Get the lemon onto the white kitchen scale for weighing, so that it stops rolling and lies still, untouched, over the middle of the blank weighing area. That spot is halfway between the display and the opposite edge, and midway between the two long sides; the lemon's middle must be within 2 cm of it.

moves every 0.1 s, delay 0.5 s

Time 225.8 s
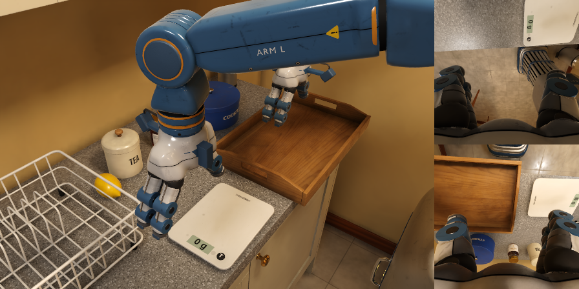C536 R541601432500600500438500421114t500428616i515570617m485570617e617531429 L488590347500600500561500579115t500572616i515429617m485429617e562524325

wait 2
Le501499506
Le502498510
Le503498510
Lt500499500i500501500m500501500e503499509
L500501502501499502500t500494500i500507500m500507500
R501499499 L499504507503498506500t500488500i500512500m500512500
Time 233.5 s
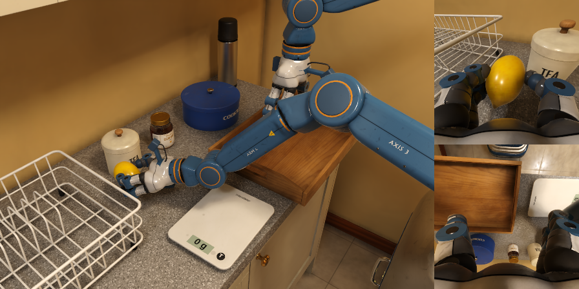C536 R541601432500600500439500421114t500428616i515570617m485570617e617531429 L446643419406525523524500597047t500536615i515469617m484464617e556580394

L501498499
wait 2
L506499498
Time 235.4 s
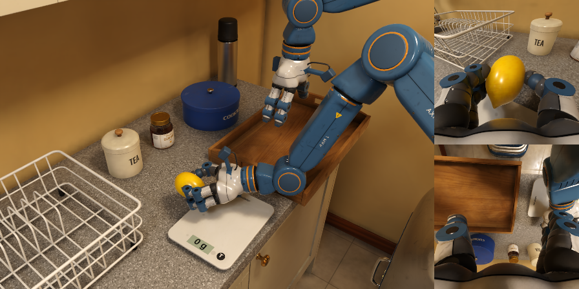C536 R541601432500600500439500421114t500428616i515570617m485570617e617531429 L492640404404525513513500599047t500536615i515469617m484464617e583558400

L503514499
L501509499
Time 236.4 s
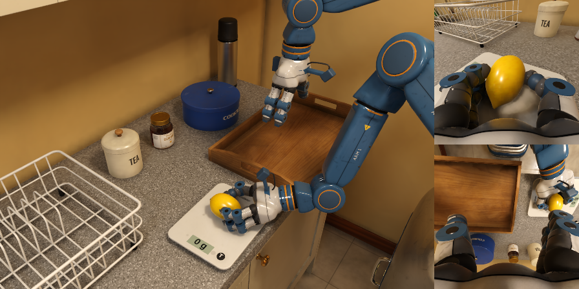C536 R541601432500600500439500421114t500428616i515570617m485570617e617531429 L507650399403525507507500600047t500536615i515469617m484464617e589566405

Lt500502500i499498500m500498500
L502498499t500502500i499497500m500498500
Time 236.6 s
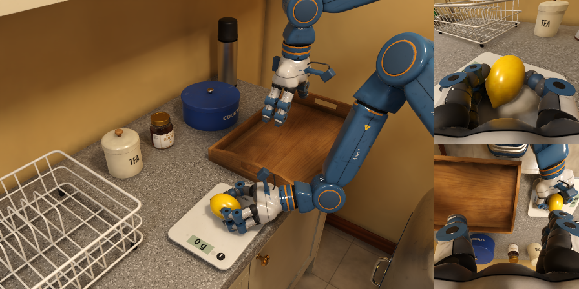C536 R541601432500600500439500421114t500428616i515570617m485570617e617531429 L507650399403525507507500600047t500536615i515469617m484464617e589566405

L505495499t500506500i499492500m500494500
L509489499t500513500i499485500m501487500
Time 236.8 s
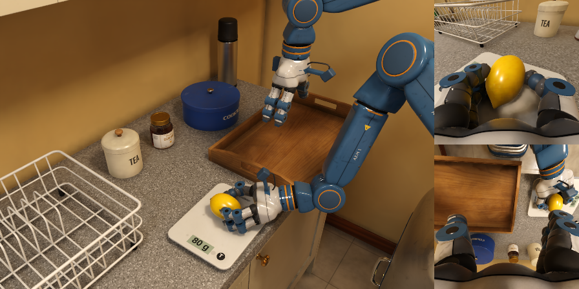C536 R541601432500600500439500421114t500428616i515570617m485570617e617531429 L507650399403525507507500600048t500537616i516469617m484463617e589566405

L512483499m501487500
L513476500t500508500m501493500e516477493
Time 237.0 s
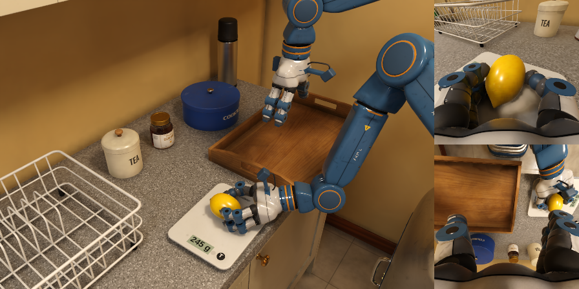C536 R541601432500600500439500421114t500428616i515570617m485570617e617531429 L507650399403525507507500600051t500538616i517467617m484462617e589566405

L512470499t500503500e518472489
L510464499m500501500e517466484
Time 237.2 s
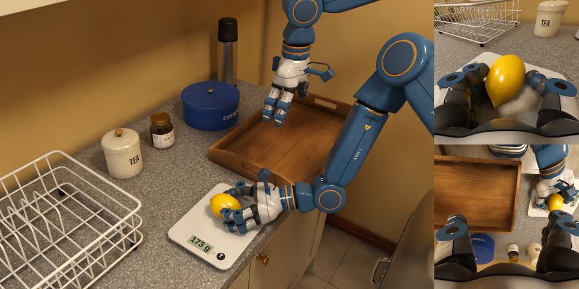C536 R541601432500600500439500421114t500428616i515570617m485570617e617531429 L508650399403525507507500600054t500540616i516465617m484461617e590565405

L506461499e514464479
L503465499e512469479
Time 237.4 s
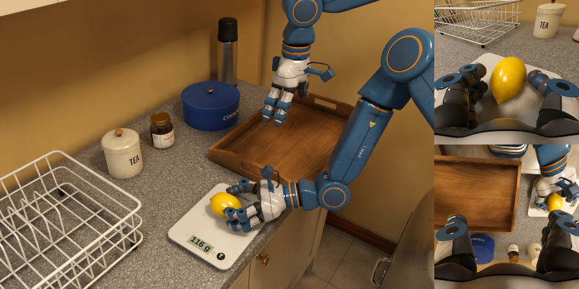C536 R541601432500600500439500421114t500428616i515570617m485570617e617531429 L510646398403525507507500600069t500547616i515457617m484453618e592561403

L502472500e509476482
L501481500e506484488
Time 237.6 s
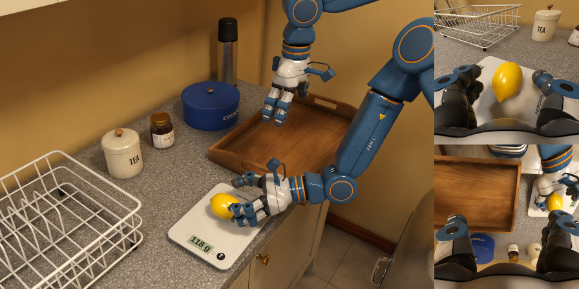C536 R541601432500600500439500421114t500428616i515570617m485570617e617531429 L513640398403525507507500600076t500550616i515453617m485451618e596555401

L501488500
L501494500
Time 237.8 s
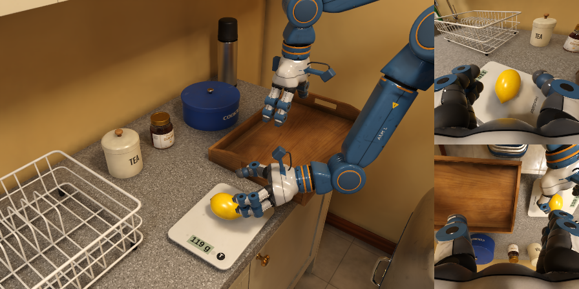C536 R541601432500600500439500421114t500428616i515570617m485570617e617531429 L515631398403525507507500600076t500550616i515452617m485451618e599547397

hold
hold
